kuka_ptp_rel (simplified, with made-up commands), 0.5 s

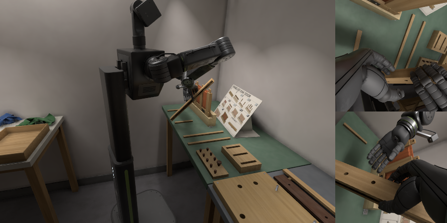R joints 108 14 -127 123 31 -53 82, 440 39 246, 29 -11 -95, 60 79 9, 38, tips 12 13 104, 18 63 106, 3 63 105, -11 62 102, -23 70 92. L joints 79 47 -104 87 139 -62 61, 448 103 235, -60 -79 -9, -28 11 95, 40, tips 13 -13 105, 18 -65 106, 4 -66 106, -11 -66 102, -23 -68 92. Torso joints 926. Base. Camera -272 -905 640, 44 81 -39, 88 -48 0

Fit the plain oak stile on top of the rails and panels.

R: GRIP(22.8)
L: PTP_REL {A1 -6.41, A2 0.61, A3 5.48, A4 -0.43, A5 1.57, A6 4.63, A7 -14.39}
L: GRIP(40.1)
